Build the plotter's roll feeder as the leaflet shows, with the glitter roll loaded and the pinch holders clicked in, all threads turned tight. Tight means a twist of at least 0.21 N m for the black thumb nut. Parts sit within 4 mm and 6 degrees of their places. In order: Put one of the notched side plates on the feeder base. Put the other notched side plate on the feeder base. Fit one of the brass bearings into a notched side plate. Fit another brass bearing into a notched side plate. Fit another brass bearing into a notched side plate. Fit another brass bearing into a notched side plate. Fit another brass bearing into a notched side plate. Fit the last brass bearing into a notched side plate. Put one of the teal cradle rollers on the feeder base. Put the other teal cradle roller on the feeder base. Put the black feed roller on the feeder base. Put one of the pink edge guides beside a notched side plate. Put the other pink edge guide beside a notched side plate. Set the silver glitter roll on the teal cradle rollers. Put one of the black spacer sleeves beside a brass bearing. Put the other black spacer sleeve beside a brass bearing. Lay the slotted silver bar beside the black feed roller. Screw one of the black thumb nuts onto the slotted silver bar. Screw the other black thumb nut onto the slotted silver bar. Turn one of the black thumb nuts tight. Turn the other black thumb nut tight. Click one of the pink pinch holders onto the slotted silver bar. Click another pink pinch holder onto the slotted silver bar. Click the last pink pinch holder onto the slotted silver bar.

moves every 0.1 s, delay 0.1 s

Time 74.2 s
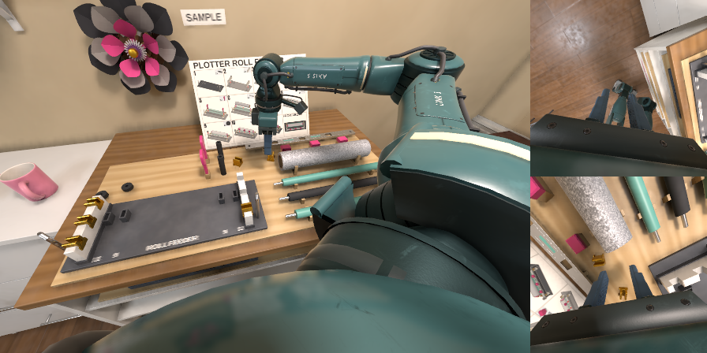C545 R503590372500600499492499400038e573530343 L390563224500600500541500591032e391533153 E455545

R505520523501504500500
R502511510
hold
hold
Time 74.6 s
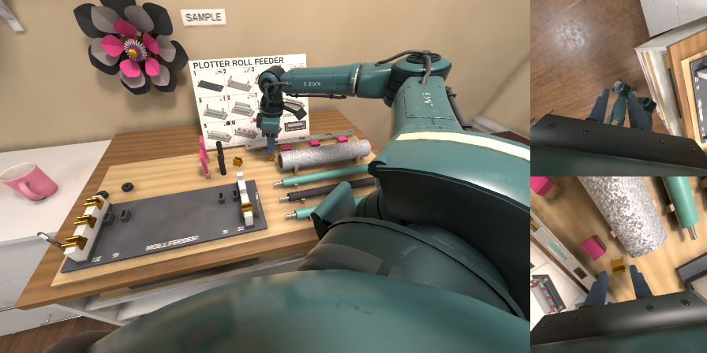C545 R505598381500600500487500401038e571532344 L390563224500600500541500591032e391533153 E455545

R500500500
hold
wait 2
R500507500501501500500
R500514500
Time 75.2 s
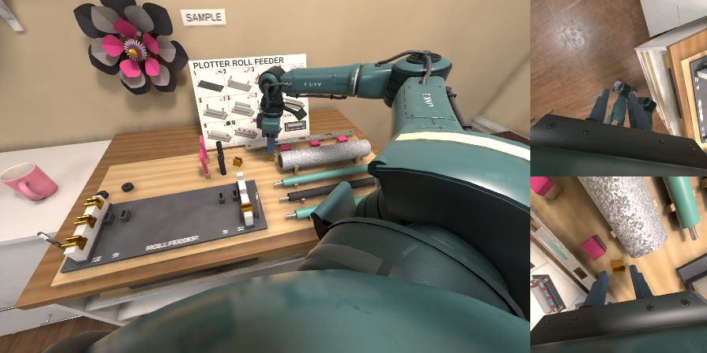C545 R505598381500600501487501401038e571532344 L390563224500600500541500591032e391533153 E455545

R500517500
R500514501
R500509500500500501500
R500503500
